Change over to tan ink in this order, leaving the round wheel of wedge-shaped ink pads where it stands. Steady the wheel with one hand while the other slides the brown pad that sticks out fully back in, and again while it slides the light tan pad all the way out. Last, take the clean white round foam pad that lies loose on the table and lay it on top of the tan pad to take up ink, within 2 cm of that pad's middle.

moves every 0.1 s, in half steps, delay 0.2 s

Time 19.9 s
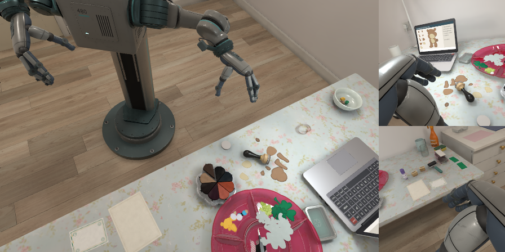C558 R411604365570572495477515404093t515490622i521603619m504605623r487605619l472601598e308572436 L537630364500586449411523539093t515510622i521397619m504395623r487394619l472398598e529640472

hold
Lt500501500i500498499m500499500
Lt500509498i500490495m500494497r500497499l500499500
Lt498518493i500480488m500485491r500494497l499494496
Lt500522487i500476482m500479485r500481488l499489492
Lt502518486i500484486m500481485r500476482l498484485
Lt500510490i500492491m500490491r500482485l498485485
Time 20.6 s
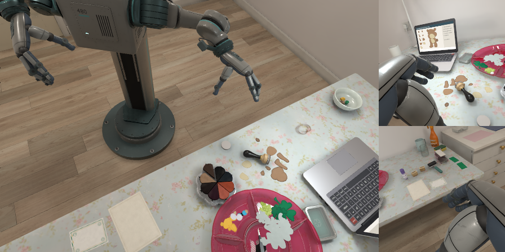C558 R411604365570572495477515404093t515490622i521603619m504605623r487605619l472601598e308572436 L537630364500586449411523539093t515519620i521386614m504388620r487391618l471397597e529640472

Lt500504495i500498496m500494494r500491491
Lt499501498i500499498r500497496
Ll499497495
Le502486508
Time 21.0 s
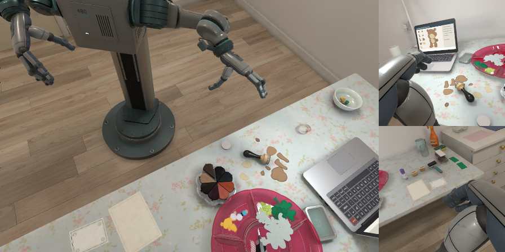C558 R411604365570572495477515404093t515490622i521603619m504605623r487605619l472601598e308572436 L537630364500586449411523539093t515536606i521370600m504370605r487369601l469379581e529640472

Lt500500499e504464519
L498500499e506450523
Le505446525
L498502499e502446525
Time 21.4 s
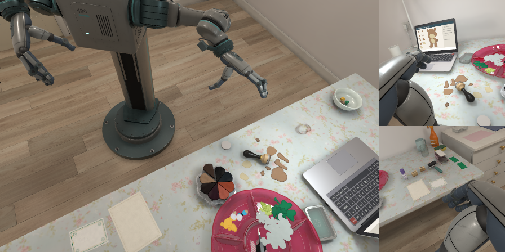C558 R411604365570572495477515404093t515490622i521603619m504605623r487605619l472601598e308572436 L537630364501586449411523538093t515537605i521369599m504368603r487367599l468376576e529636474

Le499442523
Le497446522
L498500499e496442517
Re500500500 Le493440517
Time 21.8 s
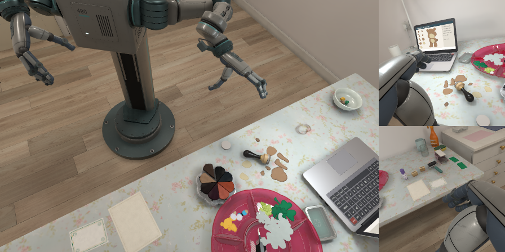C558 R411604365570572495477515404093t515490622i521603619m504605623r487605619l472601598e308572436 L537630364501586449411524538093t514536605i521369599m504368603r487367599l468376576e530624479

Le491438518
L500502500499500502500e487436516
Le485436512
Le483436508
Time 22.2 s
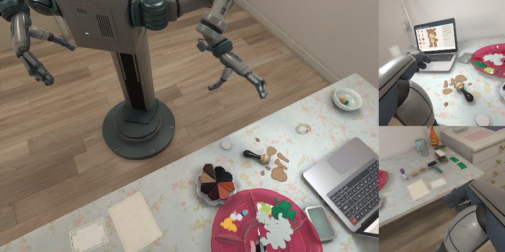C558 R411604365570572495477515404093t515490622i521603619m504605623r487605619l472601598e308572436 L537630364501586449411524538093t514536605i521369599m504368603r487367599l468376576e528611483

R504500498499498502500 L500498493498502499500e487448501
R512502493496496502500 L501494472492508495500e502478489
R522504488492492504500 L504488450484512492500
R532504480490488508500 L505484427478516490500
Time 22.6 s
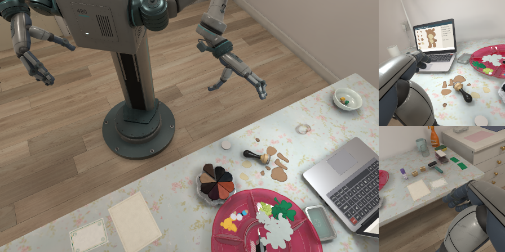C558 R412605364569572495478515404093t515490622i521603619m504605623r487605619l472601598e309572436 L537630363501585448411525539093t514536605i521369599m504368603r487367599l468376576e525598484

R539504478487486508500 L501482415474520488500
R541506477487486508500 L495482413474524485500
R539506478487486508500 L490482417474526485500
R538506479487486508500 L486484419475526486500
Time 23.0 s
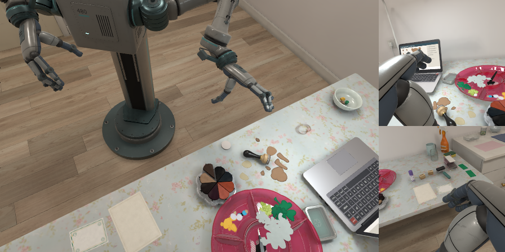C558 R418605361566575495485507401093t515490622i521603619m504605623r487605619l472601598e313569431 L537626349500577436418537545093t514536605i521369599m504368603r487367599l468376576e531601476

R539506478487486508500 L483488424477528487500
R539504478486486510500 L478490428480530487500
R539506480487486508500 L476490434483530486500
R539506480487486508500 L473492439483532486500
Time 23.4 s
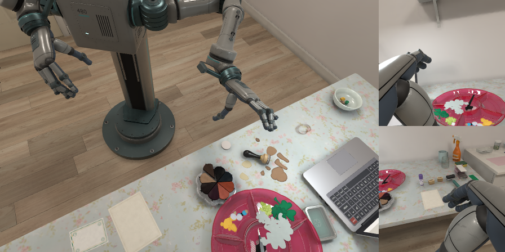C558 R427607356561579495497496400093t515490622i521603619m504605623r487605619l472601598e321567424 L534623329492564424435555553093t514536605i521369599m504368603r487367599l468376576e536608465

R539506478486486507500 L472494444485532486500
R537506476487486508500 L474496449490532486500
R538506479487486508500 L472498455492534487500
R540504479487484508500 L473498461494534487500
